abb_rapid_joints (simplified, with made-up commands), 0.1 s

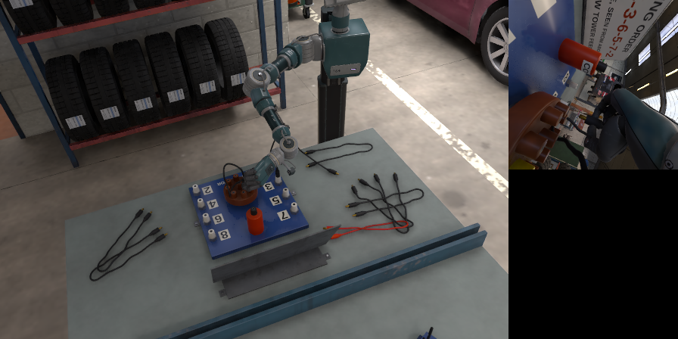R joints 95 43 -119 69 22 -76 31, 694 -478 128, -9 -95 -30, 100 -10 1, 3, tips 18 33 106, 18 57 108, 6 45 63, -10 43 56, -22 42 50. Torso joints 684. Base. Camera 1876 -368 1283, -73 -3 -68, 4 100 -9
MoveAbsJ [95.4,42.9,-118.6,69.4,22.4,-76.2,30.8], v10, fine, tool0;
g_MoveTo 3.2;
Set_thumb [17.6,32.9,106.3];
Set_index [18.4,57.3,107.9];
Set_middle [6.4,44.7,62.7];
Set_ring [-10.1,43.0,55.6];
Set_little [-22.0,41.9,50.4];
Set_torso [684.0];
Set_base [0.0,0.0,0.0];

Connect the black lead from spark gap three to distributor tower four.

MoveAbsJ [94.9,42.9,-119.8,68.2,22.3,-74.7,31.5], v100, fine, tool0;
g_MoveTo 0.0;
Set_thumb [18.4,47.8,96.7];
Set_index [21.9,40.1,97.0];
Set_middle [6.4,44.8,62.6];
Set_ring [-10.2,43.2,55.5];
Set_little [-21.3,41.1,51.1];
Set_torso [686.2];
